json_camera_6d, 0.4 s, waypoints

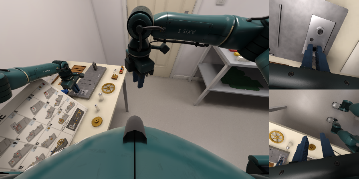R 14 -30 414, -1 65 76, 47 67 -57, 28. L -402 7 718, 1 64 77, -12 76 -64, 9. Base. Head 0 50. Camera 591, 0 -64 -77
{"right": {"position": [0.014, -0.030, 0.414], "rotation": [0.883, -0.354, 0.308, 0.469, 0.674, -0.571], "gripper": 0.028}, "left": {"position": [-0.402, 0.007, 0.718], "rotation": [0.993, 0.085, -0.082, -0.118, 0.763, -0.636], "gripper": 0.009}, "base": [0.000, 0.000, 0.000], "head": [0.001, 0.874]}

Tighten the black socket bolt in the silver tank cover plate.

{"right": {"position": [0.013, -0.030, 0.414], "rotation": [0.883, -0.353, 0.308, 0.469, 0.673, -0.572], "gripper": 0.028}, "left": {"position": [-0.402, 0.007, 0.718], "rotation": [0.970, -0.192, 0.152, 0.245, 0.745, -0.621], "gripper": 0.024}, "base": [0.000, 0.000, 0.000], "head": [0.002, 0.874]}
